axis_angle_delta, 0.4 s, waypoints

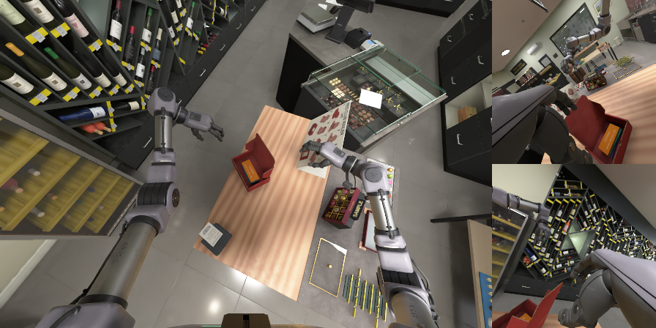R 522 -254 1274, 25 55 -80, 65 51 56, 56, tips 15 11 125, 24 82 125, 5 83 125, -11 40 66, -27 38 59. L 608 152 1283, -1 -24 -97, 9 97 -24, 76, tips 15 -1 124, 25 -92 126, 5 -92 125, -11 -40 66, -27 -38 60. Base. Head 0 66. Camera 219 0 1885, 41 0 -91, 0 -100 0

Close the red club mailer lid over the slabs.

right position: 0.0 -0.1 0.1; rotation: 0.29 -0.91 -0.29 0.1; gripper: 5.7; thumb: 0.0 0.0 0.0; index: 0.0 -0.1 0.1; ring: 0.0 0.0 0.0; little: 0.0 0.0 -0.1
left position: 0.1 -0.1 0.0; rotation: 0.58 0.49 -0.64 0.1; gripper: 7.6; thumb: 0.0 0.1 0.0; index: 0.0 0.1 0.0; middle: 0.0 -0.1 0.0; ring: 0.0 0.0 -0.1; little: 0.0 0.0 -0.1
base: -3.5 -0.6 4.5
head: -0.1 0.0
